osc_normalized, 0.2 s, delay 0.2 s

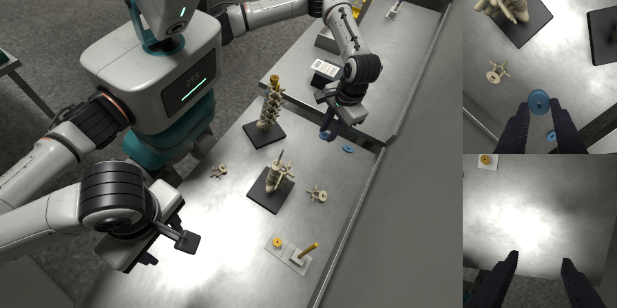R 340 -329 365, 0 0 -100, 2 -100 0, 62. L 496 221 249, 4 6 -100, -85 53 0, 31. Base. Camera 495 -337 873, -28 43 -86, 82 58 2

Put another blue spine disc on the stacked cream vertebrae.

[0.000, 0.000, 0.000, 0.000, 0.000, 0.000, 0.03, -0.145, -0.231, 0.140, 0.244, -0.067, 0.264, 0.62, 0.000, 0.000, 0.000]
